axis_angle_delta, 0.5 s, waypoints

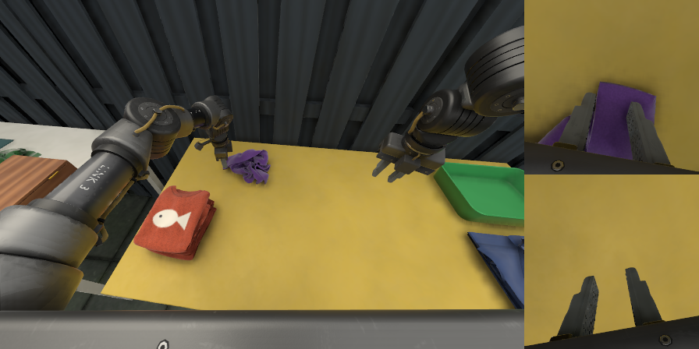R 436 -336 1053, 17 -2 -99, -46 -88 -6, 30. L 696 171 839, 9 1 -100, 99 14 9, 34. Base. Camera 128 0 1419, 65 0 -76, 0 -100 0

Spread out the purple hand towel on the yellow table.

right position: 0.0 0.0 0.0
left position: 0.0 0.0 -2.2; rotation: 0.60 -0.80 0.08 0.1
